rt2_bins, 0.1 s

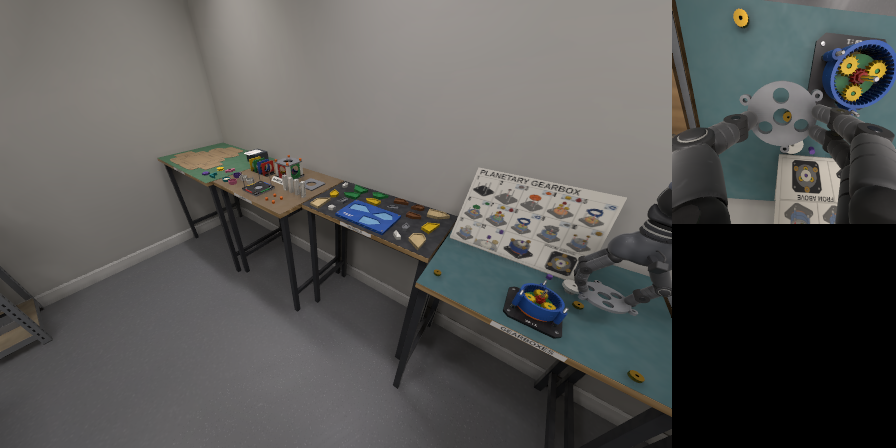R 427 -799 116, 0 0 -100, 74 68 0, 70, tips 0 -47 176, 15 46 178, -15 46 178. Base. Camera 139 -25 614, 82 -15 -56, -18 -98 -1

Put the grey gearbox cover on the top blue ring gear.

0 133 146 131 128 128 122 163 128 128 128 128 128 128 128 128 128 128 128 128
